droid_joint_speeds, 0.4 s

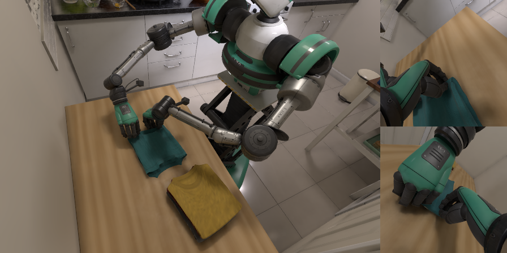R joints 65 37 -70 72 111 -60 -71, 537 -86 812, 0 17 -99, 3 99 17, 0, tips 15 41 123, 21 56 125, 4 57 125, -12 56 121, -28 58 109. L joints 69 20 -83 89 78 -58 -27, 432 -79 799, 1 11 -99, 1 99 11, 0, tips 16 -43 122, 21 -57 125, 4 -57 125, -13 -53 122, -28 -55 109. Torso joints 249. Base. Camera 687 429 1485, -43 -49 -76, -83 55 11

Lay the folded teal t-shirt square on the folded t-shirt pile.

[-0.14, 0.03, 0.18, -0.08, 0.25, -0.06, -0.27, 0.82, 0.000, -0.012, 0.001, 0.000, 0.012, 0.000, 0.000, 0.010, 0.000, 0.000, 0.015, 0.000, 0.000, 0.013, 0.000, 0.01, 0.00, 0.00, 0.01, -0.01, -0.01, 0.01, 1.00, 0.000, 0.000, 0.000, 0.000, 0.000, 0.000, 0.000, 0.000, 0.000, 0.000, 0.000, 0.000, 0.000, 0.000, 0.000, 0.000, 0.000, 0.000, 0.000]
